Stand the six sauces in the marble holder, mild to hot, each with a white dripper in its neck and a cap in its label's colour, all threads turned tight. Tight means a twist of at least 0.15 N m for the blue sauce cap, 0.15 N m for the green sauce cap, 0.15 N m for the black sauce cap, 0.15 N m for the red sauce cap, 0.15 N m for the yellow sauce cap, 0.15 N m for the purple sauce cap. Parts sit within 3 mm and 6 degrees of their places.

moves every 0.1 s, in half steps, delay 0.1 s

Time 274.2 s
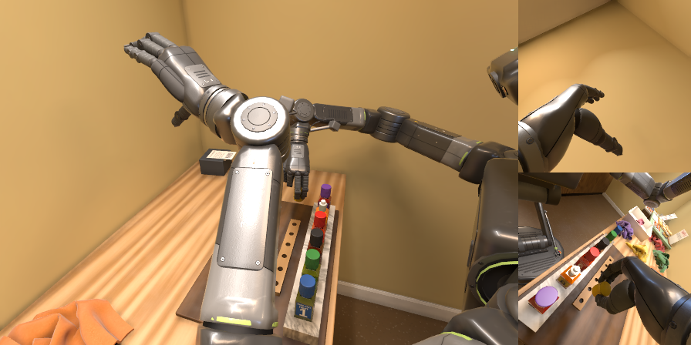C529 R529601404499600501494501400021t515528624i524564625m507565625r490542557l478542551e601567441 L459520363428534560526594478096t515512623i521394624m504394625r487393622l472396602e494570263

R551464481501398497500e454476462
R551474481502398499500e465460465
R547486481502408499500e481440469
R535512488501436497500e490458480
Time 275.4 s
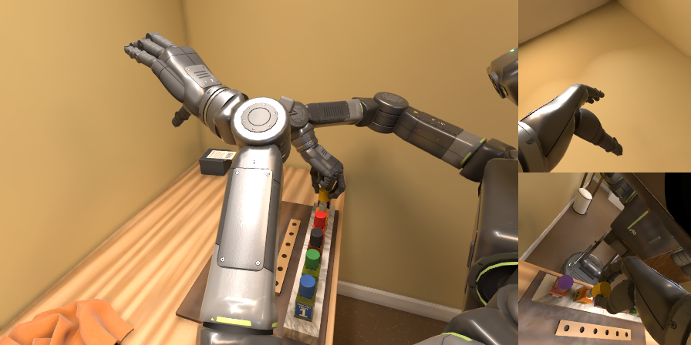C529 R544599398499600500584501446021t515528624i524564625m507565625r490542556l478542551e593555432 L459520363428534560526594478096t515512623i521394624m504394625r487393622l472396602e494570263

R504504502
R502512503
R502518503
R504520502
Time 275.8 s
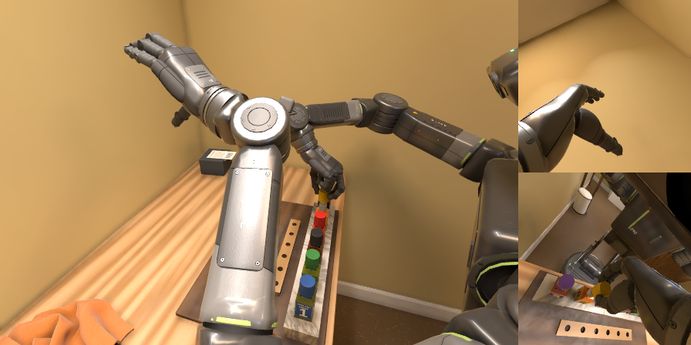C529 R544600398499600500584501446021t515528624i524564625m507565625r490542556l478542551e593556433 L459520363428534560526594478096t515512623i521394624m504394625r487393622l472396602e494570263

R504520500
R503520501
R503516501
R503512501
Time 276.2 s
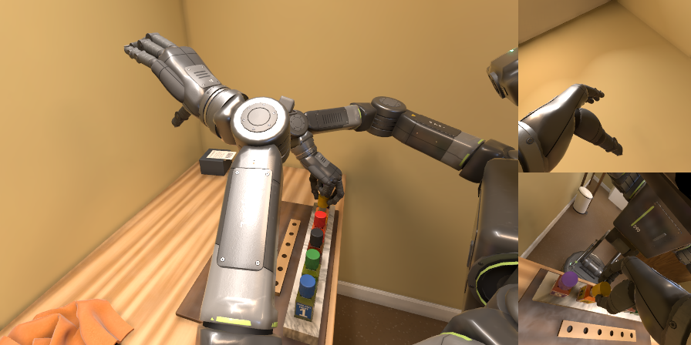C529 R544605398499600500584501446021t515528624i524564625m507565625r490542556l478542551e592559433 L459520363428534560526594478096t515512623i521394624m504394625r487393622l472396602e494570263

hold
hold
Rt502518495r500501500
hold
